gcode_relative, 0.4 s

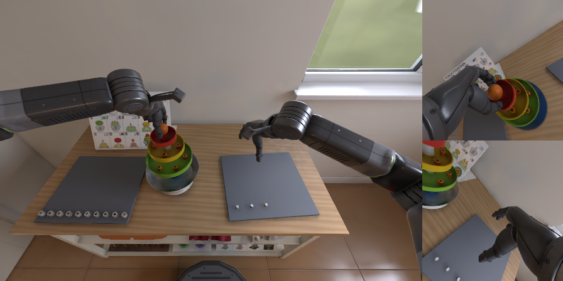R 475 -139 1011, 0 0 -100, 94 34 0, 96, tips 15 -11 123, 23 105 124, 6 105 126, -10 40 66, -21 39 60. L 500 167 1078, 0 -1 -100, -100 -10 0, 48, tips 15 -15 124, 24 -78 126, 6 -78 126, -10 -41 66, -22 -39 59. Base. Head 0 46. Camera 74 1 1461, 69 0 -72, 0 -100 0

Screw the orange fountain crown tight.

T1 G91 G1 X0.4 Y-0.7 Z-0.3
T2 G91 G1 X0.2 Y-1.1 Z0.2 A0.2 B-0.2 C27.1 S21.7
T2 M100 (thumb) 0.0 -10.5 0.0
T2 M100 (index) 0.1 9.1 0.0
T2 M100 (middle) 0.0 9.1 0.1
